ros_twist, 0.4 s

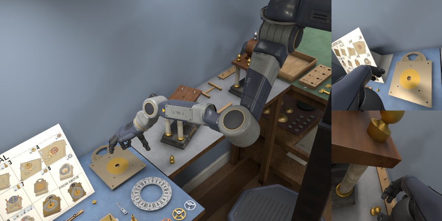R 434 -417 883, 0 0 -100, 79 62 0, 27, tips 15 26 124, 24 68 126, 6 68 126, -10 40 66, -22 39 59. L 468 506 992, 0 0 -100, -87 -49 0, 96, tips 13 16 122, 22 -115 120, 4 -116 123, -14 -114 119, -21 -38 54. Base. Camera -210 1108 1889, 49 -60 -63, -80 -59 -7

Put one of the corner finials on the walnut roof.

right_twist: {linear: {x: 0.001, y: -0.006, z: -0.002}, angular: {x: 0.00, y: 0.00, z: 0.00}}
right_gripper: {position: 0.028}
right_thumb: {thumb_x: 0.000, thumb_y: 0.000, thumb_z: 0.000}
right_index: {index_x: 0.000, index_y: 0.000, index_z: 0.000}
right_middle: {middle_x: 0.000, middle_y: 0.000, middle_z: 0.000}
right_ring: {ring_x: 0.000, ring_y: 0.000, ring_z: 0.000}
right_little: {little_x: 0.000, little_y: 0.000, little_z: 0.000}
left_twist: {linear: {x: 0.000, y: 0.000, z: 0.000}, angular: {x: 0.00, y: 0.00, z: 0.00}}
left_gripper: {position: 0.096}
left_thumb: {thumb_x: 0.000, thumb_y: 0.000, thumb_z: 0.000}
left_index: {index_x: 0.000, index_y: 0.000, index_z: 0.000}
left_middle: {middle_x: 0.000, middle_y: 0.000, middle_z: 0.000}
left_ring: {ring_x: 0.000, ring_y: 0.000, ring_z: 0.000}
left_little: {little_x: 0.000, little_y: 0.000, little_z: 0.000}
cmd_vel: {linear: {x: 0.000, y: 0.000}, angular: {z: 0.000}}
